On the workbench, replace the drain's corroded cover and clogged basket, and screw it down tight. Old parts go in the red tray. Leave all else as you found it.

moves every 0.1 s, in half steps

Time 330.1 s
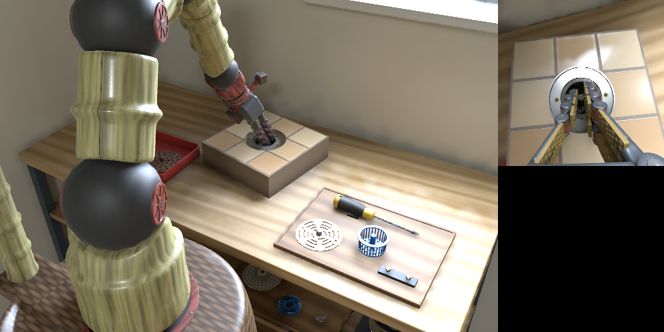C535 R504690559536587534569500428011e468553464

R500454497e498482493
R492430497e495466484
R480420497500498500500
R438432506500492500500
R396464510497488500500
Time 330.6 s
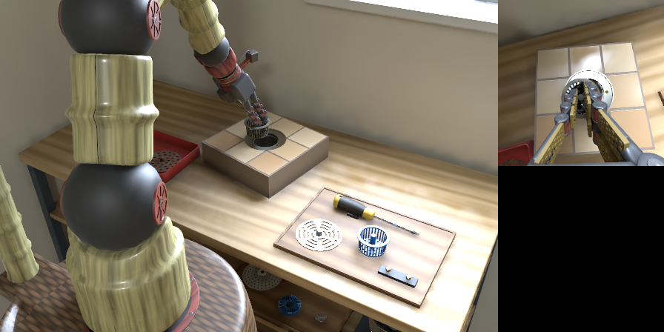C535 R499675560535587535571500429011e465543459

R368486517497484500500
R361494517499482502500
R362498515500480503500
R364496516500478503500
R364494516500476503500
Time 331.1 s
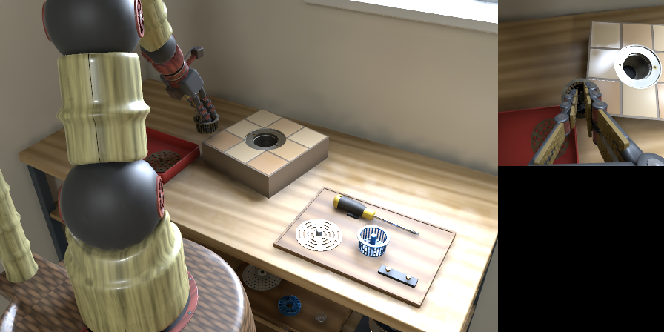C535 R461674566528588539582499443011e450542460

R364494516500476503500
R362496515502476501500
R362498515502476501500
R362498515502478501500
R368502514502480501500
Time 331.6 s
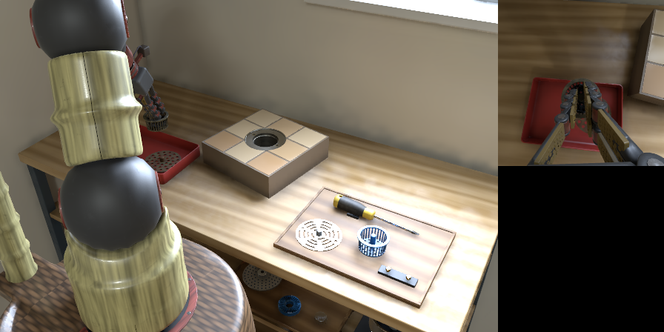C535 R425674571520587544592499461011e434544462

R386516513502484501500
R410532508502486501500
R445544504502490501500
R472544501502494501500
R492530497
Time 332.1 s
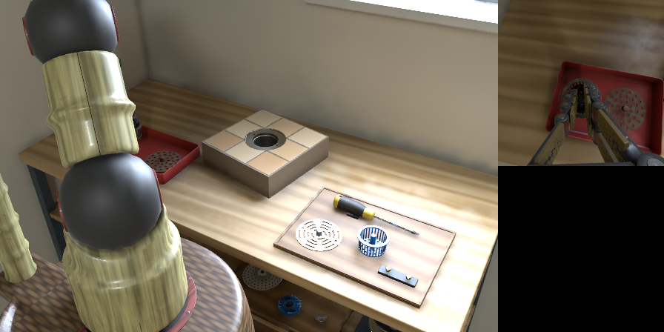C535 R408684573516587546595499469011e425553466

hold
hold
hold
hold
hold
